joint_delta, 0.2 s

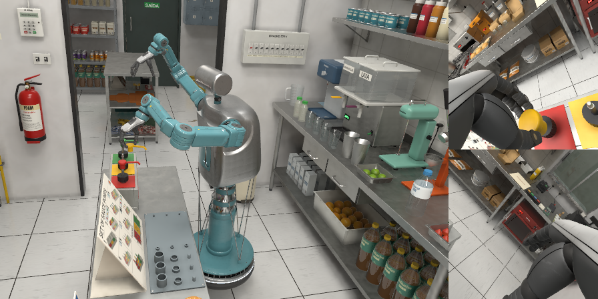R joints 148 70 -81 95 -84 110 -153, 402 -409 487, 0 0 -100, 100 0 0, 96, tips 15 -12 123, 21 106 124, 4 106 125. L joints 109 25 -80 99 64 -102 84, 551 100 287, -1 0 -100, -96 -28 1, 29, tips 14 -22 125, 24 -66 126, 7 -66 125. Torso joints 268. Base. Camera 731 1739 1039, -34 -84 -42, -94 34 8

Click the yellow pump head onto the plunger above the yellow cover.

R504497502496501505499500 L548381439371528489591485t504472492i497516495m499512495 T497 B500500500
